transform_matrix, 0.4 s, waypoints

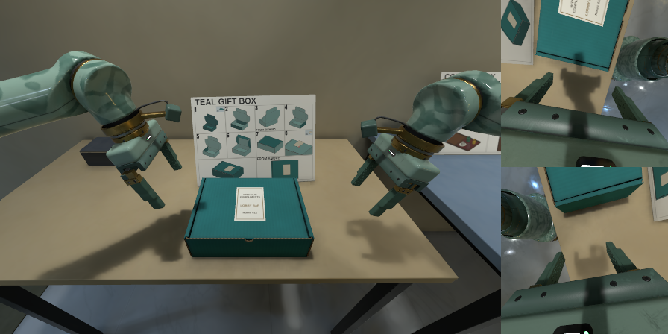R 496 -253 168, 1 27 -96, 100 0 1, 77. L 513 180 190, 0 -26 -96, -100 0 0, 110. Base. Head 0 38. Camera 203 0 471, 79 0 -61, 0 -100 0
right matrix: -0.003 1.000 0.005 0.496 0.964 0.001 0.266 -0.253 0.266 0.006 -0.964 0.168; gripper: 0.077
left matrix: 0.001 -1.000 0.003 0.513 -0.964 -0.002 -0.265 0.180 0.265 -0.003 -0.964 0.190; gripper: 0.110
base: 0.000 0.000 0.000
head: -0.001 0.660

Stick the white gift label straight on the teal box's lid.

right matrix: -0.003 1.000 0.006 0.496 0.964 0.001 0.264 -0.253 0.264 0.006 -0.964 0.168
left matrix: 0.001 -1.000 -0.001 0.506 -0.965 -0.001 -0.261 0.223 0.261 0.001 -0.965 0.201
